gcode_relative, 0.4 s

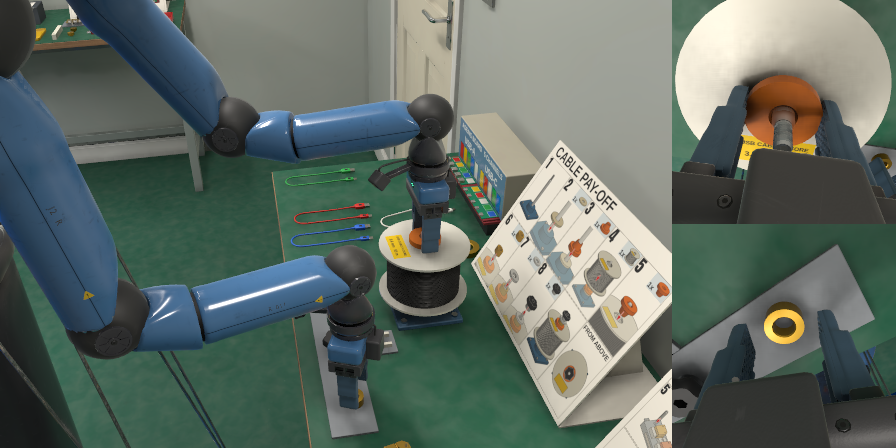R 429 -117 840, 0 0 -100, -40 -92 0, 50. L 595 95 961, 0 0 -100, 1 -100 0, 53. Base. Camera 325 -858 1630, 10 83 -54, 99 -14 -4

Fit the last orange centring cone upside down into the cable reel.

T2 G91 G1 X0.4 Y0.0 Z-4.8 A0.0 B0.0 C0.0 S42.8
